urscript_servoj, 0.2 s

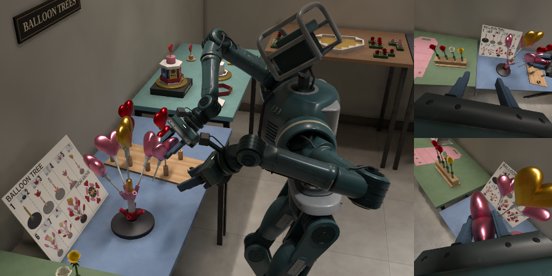R joints 125 3 -112 105 -117 57 65, 489 107 373, 73 28 -63, 62 -67 41, 38. L joints 58 113 -36 113 -56 56 -17, 401 426 482, 72 -32 -62, -40 -91 0, 57. Torso joints 435. Base. Camera 373 1455 1217, -2 -86 -51, -100 2 1
servoj([2.1749, 0.0515, -1.9598, 1.8302, -2.0391, 0.9968, 1.1329]) # right
rq_move(167) # right
servoj([1.0142, 1.9658, -0.6365, 1.9782, -0.9688, 0.9839, -0.2922]) # left
rq_move(122) # left
set_torso([0.435])
set_base([0.000, 0.000, 0.0000])

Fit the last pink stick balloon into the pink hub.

servoj([2.1186, -0.0973, -1.9754, 1.6103, -2.0311, 1.0192, 1.0843]) # right
rq_move(170) # right
servoj([1.0151, 1.9656, -0.6366, 1.9782, -0.9678, 0.9842, -0.2927]) # left
